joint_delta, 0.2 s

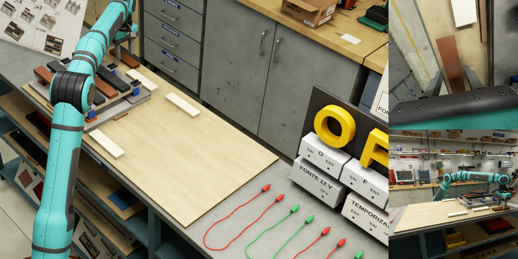R joints -40 32 62 0 86 -54, 754 582 903, 0 1 -100, -100 -6 0, 52. Camera -250 -962 2119, 51 55 -66, 77 -64 5

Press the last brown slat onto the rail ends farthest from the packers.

R500500516499485501500
